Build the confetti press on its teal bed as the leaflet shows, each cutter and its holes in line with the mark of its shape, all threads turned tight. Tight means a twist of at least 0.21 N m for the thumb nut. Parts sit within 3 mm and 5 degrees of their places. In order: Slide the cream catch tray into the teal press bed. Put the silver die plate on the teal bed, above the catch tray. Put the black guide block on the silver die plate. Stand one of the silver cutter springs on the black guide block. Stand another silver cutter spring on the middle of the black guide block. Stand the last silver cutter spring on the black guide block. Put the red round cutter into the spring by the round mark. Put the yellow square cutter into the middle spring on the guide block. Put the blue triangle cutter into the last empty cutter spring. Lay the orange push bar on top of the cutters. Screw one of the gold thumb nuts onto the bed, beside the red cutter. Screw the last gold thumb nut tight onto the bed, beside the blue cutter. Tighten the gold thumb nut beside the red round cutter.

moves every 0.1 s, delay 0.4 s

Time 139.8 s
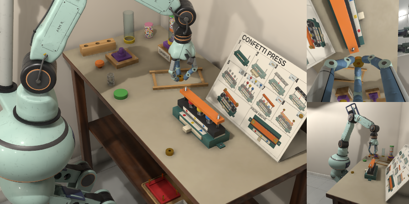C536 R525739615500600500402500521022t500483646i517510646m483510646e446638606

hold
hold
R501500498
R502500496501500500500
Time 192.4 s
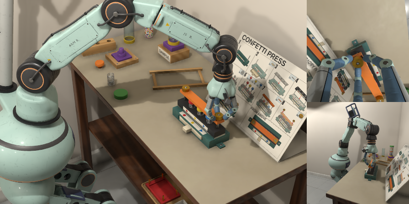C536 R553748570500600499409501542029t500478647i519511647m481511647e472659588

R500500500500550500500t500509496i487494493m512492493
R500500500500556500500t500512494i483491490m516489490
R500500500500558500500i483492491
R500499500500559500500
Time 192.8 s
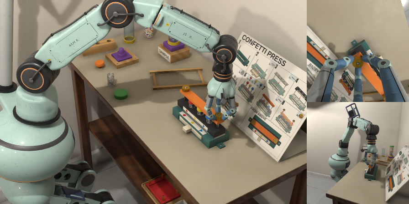C536 R553747570500600499420501561024t500481647i518510648m483511648e472659588

R500499500500559500500i484493492m514490492
R500499500500559500500
R500499500500558500500
R500499500500559500500
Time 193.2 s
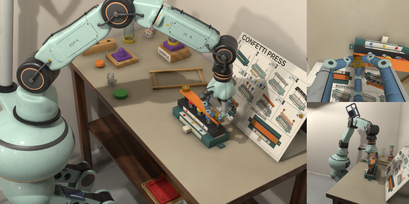C536 R553748570500600499493501600021t500481646i517509646m485510647e473659588

R500499500500558500500
R500499500500558500500
R500499500500559500500
R500499500500558500500
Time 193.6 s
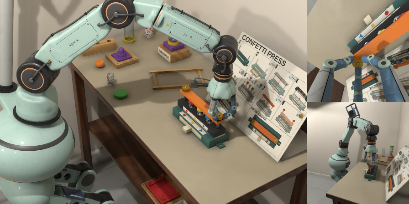C536 R553748570500600500573500568021t500481646i517509646m485510647e473659588

R499499500500558500500
R499499500500558500500
R500499500499558500500
R500499500499559500500i483494492m514489491
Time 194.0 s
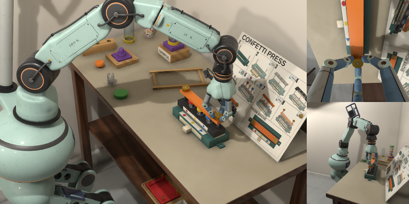C536 R553748570500600500599500487021t500481646i517509646m485510647e473659588

R499499500500559500500
R499499500500559499500
R499499500500558500500
R500499500500558500500
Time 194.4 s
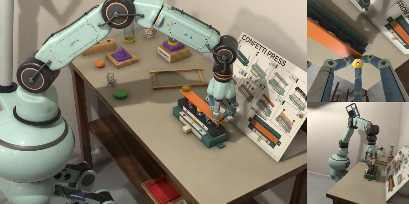C536 R553748570500600499553499415021t500482646i517509646m485510647e473659588

R500499500500558500500
R499499500499558500500
R499499500499559500500
R500499501500558500500
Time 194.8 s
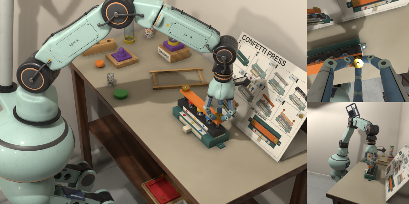C536 R553748570500600500467500406021t500482646i517509646m484510647e473659588

R500499501500554500500
R500499500500534500500
R500499501500512500500
hold
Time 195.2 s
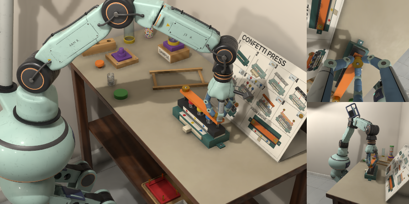C536 R553748570500600499406500465021t500481646i516510646m484510647e473659588

hold
R500499500500499500500t500508496i488495494m511492494
R500499500500494500500t500503499i496498498m504497498
R500499501500475500500t500499500i501501500m499500500
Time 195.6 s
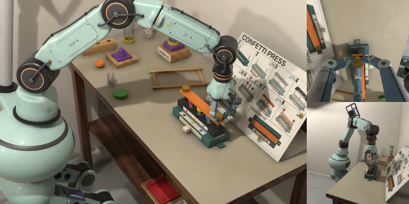C536 R553748570500600500400500506021t500482646i516510646m484510647e473659588

R500499501500455500500t500497500i503501500m498502500
R500500500500446500500t500495500i504502500m496503500
R499500500500444500500t500493500i505503500m494504500
R499500500500445500500t500496500i504502500m496502500
R500500500500445500500
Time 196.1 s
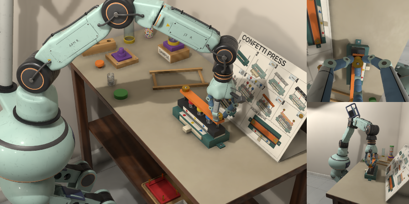C536 R553748570500600500401500489024t500480646i517511647m483510647e473659588

R500500500500444500500
R500500500501444501500
R500500500501444501500
R500501499500444500500
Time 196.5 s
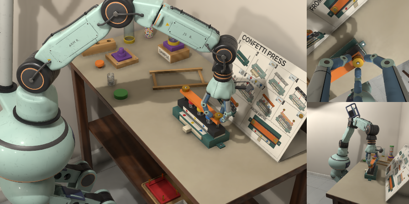C536 R553748570500600499449499414036t500474646i522513647m477513647e472659588

R500500500500445500500
R500500500500445500500
R500500500500444500500
R500500500500445500500
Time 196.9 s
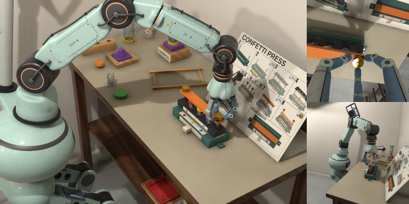C536 R553748570500600500531500405037t500474646i523513647m477513647e473659588

R500500500500444500500
R500500500500444501500
R501500500500444501500
R501500500501444500500
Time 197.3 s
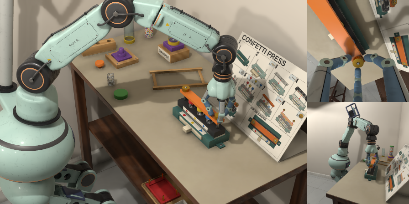C536 R553748570500600499591499459037t500474646i523513647m477513647e472659588

R500500500501444500500
R499500500500445500500
R500500500500445500500
R500500500500444500500
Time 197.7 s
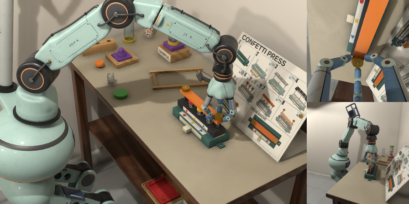C536 R553748570500600499595500531037t500474646i523513647m477513647e473659588

R500500500500445500500
R500500500500444500500
R500500500500445500500
R500500500500443500500
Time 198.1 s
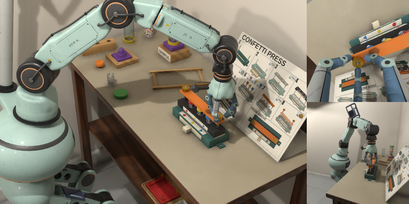C536 R553748570500600500530500595037t500474646i523513647m477513647e473659588

R500500500500445500500
R500500500500448500500
R500500500500468500500
R500500500500489500500
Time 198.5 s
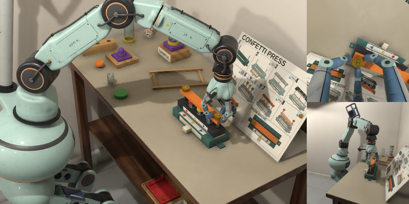C536 R553748570500600500458500591037t500474646i523513647m477513647e473659588

hold
hold
Rt500505500i496497500m505497500
hold
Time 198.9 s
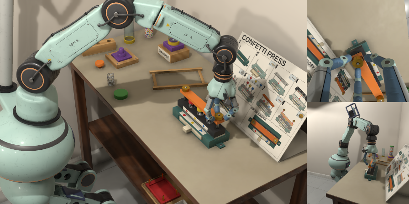C536 R553748570500600499409500542037t500474646i523513647m477513647e473659588

R500500500500502500500t500505500i495498500m505497500
R500500500500504500500t500505500i495498500m505497500
R500500500500509500500t500505500i495498500m505497500
R500500500500517500500t500499500i495497500m501499499
R499500500500534500500t500504498i496497498m505496497
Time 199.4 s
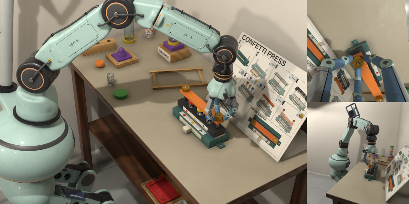C536 R553748570500600499409500542028t500478646i520511647m481511647e473659588

R499500500500550500500t500509496i490495494m511493494
R500500500500557500500t500512495i486494492m515490492
R501500500500558500500t500512494i485494492m516489491
R500500500500559500500
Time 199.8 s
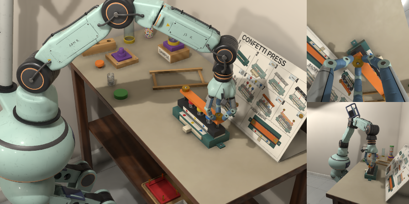C536 R553748570500600500420500560024t500479647i517509648m483510647e473659588

R500499500499558500500t500511495i484495492
R500499500499559500500m515488491
R500499500500559500500
R500499500500558500500
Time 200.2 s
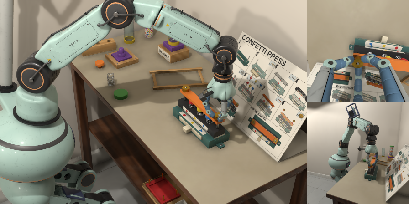C536 R553748570500600500493500600021t500482646i517508646m484510647e473659588

R500500500500559500500
R500500500500559500500
R500499499500558500500i484496492m514488491
R500499499500558500500
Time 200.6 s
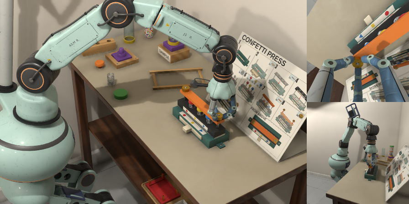C536 R553748570500600500573500569021t500482646i516508646m484510647e472659588

R500499500500559500500
R500499500500558500500
R499500499500558500500
R499500499500559500500
